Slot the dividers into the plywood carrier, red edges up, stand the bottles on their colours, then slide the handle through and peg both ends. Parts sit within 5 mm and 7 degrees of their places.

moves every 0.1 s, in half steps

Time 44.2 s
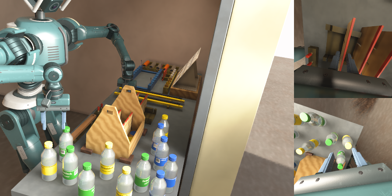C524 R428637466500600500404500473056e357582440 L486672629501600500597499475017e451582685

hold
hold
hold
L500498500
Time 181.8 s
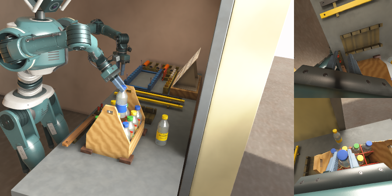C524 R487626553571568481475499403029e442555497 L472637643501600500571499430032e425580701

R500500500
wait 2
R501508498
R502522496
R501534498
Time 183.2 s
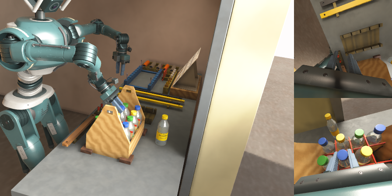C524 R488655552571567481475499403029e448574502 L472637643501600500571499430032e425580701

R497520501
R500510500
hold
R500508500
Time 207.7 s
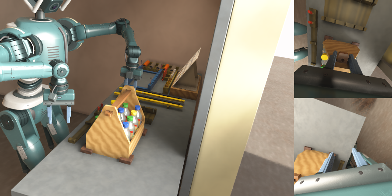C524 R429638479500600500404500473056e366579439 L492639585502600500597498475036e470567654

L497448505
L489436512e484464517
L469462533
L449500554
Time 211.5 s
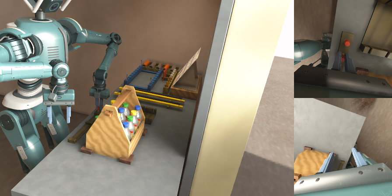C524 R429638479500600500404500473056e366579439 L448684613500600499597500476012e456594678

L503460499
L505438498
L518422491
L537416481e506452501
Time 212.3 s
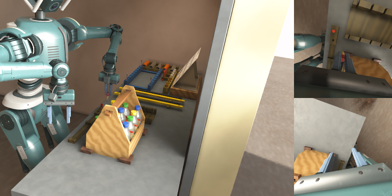C524 R429638479500600500404500473056e366579439 L462656606500600500597499476012e458580677

L564428461
L561426462
L558422463e520458463
L553420465
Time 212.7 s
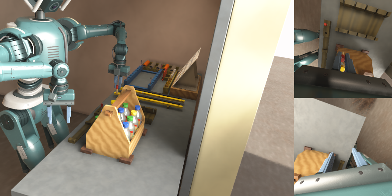C524 R429638479500600500404500473056e366579439 L476640598500600500597499475012e463572670

L548416464
L546416465
L547422464
L550432461
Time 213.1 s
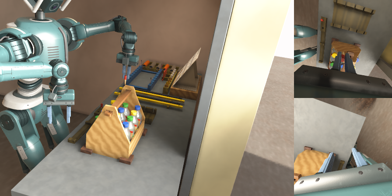C524 R429638479500600500404500473056e366579439 L486622590501600500597499475012e466564662

L541464465
L525514479
L511540492499500497500
L504536500
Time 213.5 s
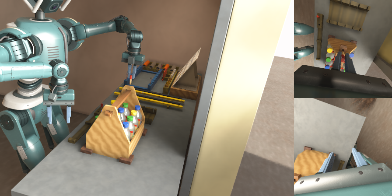C524 R429638479500600500404500473056e366579439 L492620585501600500597499476012e469564656

L500520500
L500508500
hold
hold
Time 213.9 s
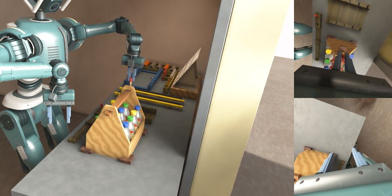C524 R429638479500600500404500473056e366579439 L492623585502600500597498476012e469566656

hold
L499506497501500503500
L500512496e503496490
L499516497e502500496
L499516497e502502496
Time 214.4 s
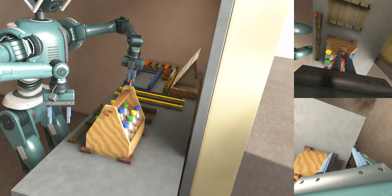C524 R429638479500600500404500473056e366579439 L492625585500600500597500476012e470566655

L500518500e502510501
L500518500e502510501
L500524500
L500528500
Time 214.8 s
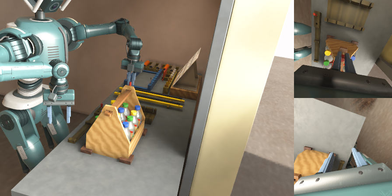C524 R429638479500600500404500473056e366579439 L492629585500600500597500476012e470568655

L500526500
L500518500
L500510500
hold
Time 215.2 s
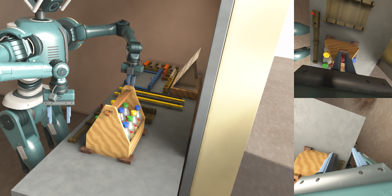C524 R429638479500600500404500473056e366579439 L492634585501600500597499475012e470569655

hold
L500502500500500500524
hold
hold
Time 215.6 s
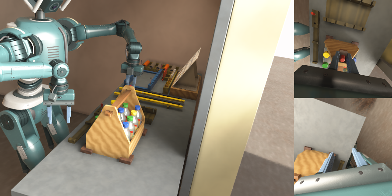C524 R429638479500600500404500473056e366579439 L492634585501600500597499475023e470570655

hold
L500498500
L500484500
L499464502
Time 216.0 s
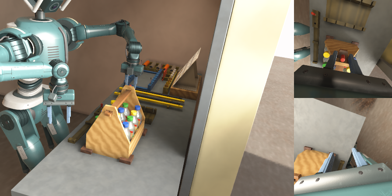C524 R429638479500600500404500473056e366579439 L492633585501600500597499476036e470569655

L498438504
L493424510
L477460531
L458512553
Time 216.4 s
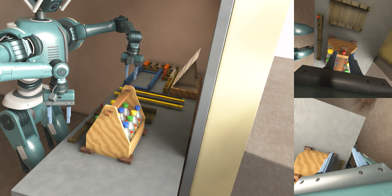C524 R429638479500600500404500473056e366579439 L490621588501600500597499475036e468564659

L448554560e472520562
L445576557e472526557
L444582550
L442584549
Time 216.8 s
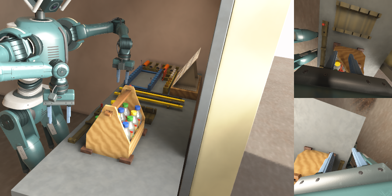C524 R429638479500600500404500473056e366579439 L478635600501600500597499475036e462570672

L442584549
L442584549
L443584547
L442584546
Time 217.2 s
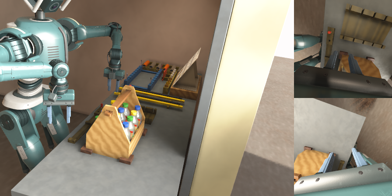C524 R429638479500600500404500473056e365579439 L465654610501600499597499475036e455579681

L442584546
L444580545e469526529
L452570540
L463558532
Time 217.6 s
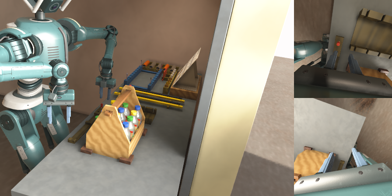C524 R429638479500600500404500473056e365579439 L454671619501600499597499476036e448586687

L474542523
L486526513
L493512505
hold
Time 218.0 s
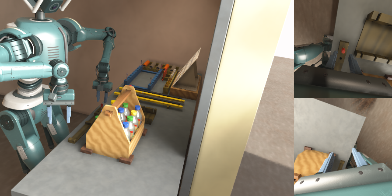C524 R429638479500600500404500473056e365579439 L450677622501600499597499476036e446588689

hold
hold
L501516498
L501532498
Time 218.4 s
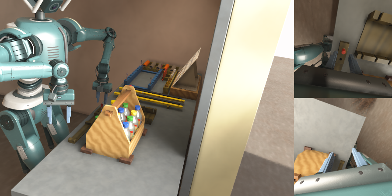C524 R429638479500600500404500473056e366579439 L450680622500600499597499476036e446589688

L500538500500502500500
L499534502
L500520500
hold
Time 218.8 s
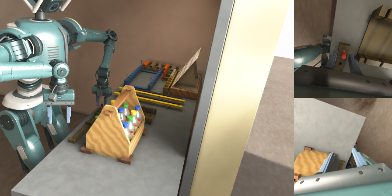C524 R429638479500600500404500473056e366579439 L450685622500600499597499475036e448592686

hold
hold
L500500500500500500464
hold
hold
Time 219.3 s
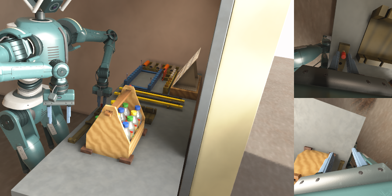C524 R429638479500600500404500473056e366579439 L450685622500600499597499475022e448592686

hold
hold
hold
L500492500
L500478500
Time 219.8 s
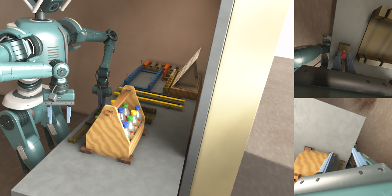C524 R429638479500600500404500473056e366579439 L450685622500600499597499475012e448592686

L504456497
L512428490
L524414476
L540416458
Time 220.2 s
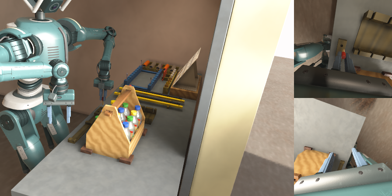C524 R429638479500600500404500473056e366579439 L452673621501600499597499475012e446587689

L552422441
L555428430
L548434422
L540436417
